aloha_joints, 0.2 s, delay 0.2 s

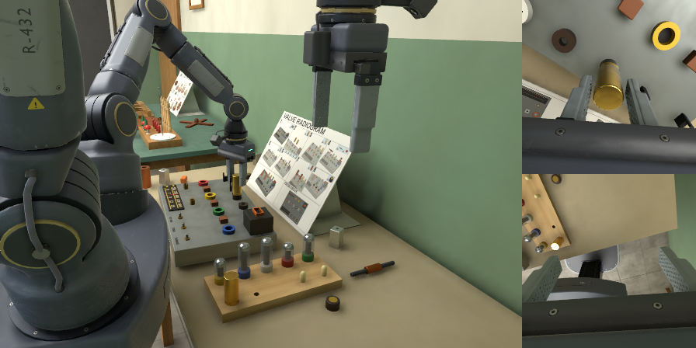R joints -8 9 11 93 -21 85 22, 402 -191 424, 0 0 -100, 0 -100 0, 110. L joints 60 36 31 104 -52 44 -140, 378 444 111, 0 0 -100, -59 80 0, 38. Torso joints 588. Base. Camera 205 -620 538, 21 91 -35, 97 -22 1
[1.049, 0.621, 0.545, 1.824, -0.916, 0.771, -2.450, 0.34, -0.136, 0.159, 0.197, 1.628, -0.362, 1.484, 0.388, 1.00, 0.588, 0.000, 0.000, 0.000]

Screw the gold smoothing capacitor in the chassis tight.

[0.931, 0.586, 0.382, 1.826, -0.800, 0.707, -1.772, 0.34, -0.136, 0.159, 0.197, 1.628, -0.362, 1.484, 0.388, 1.00, 0.588, 0.000, 0.000, 0.000]
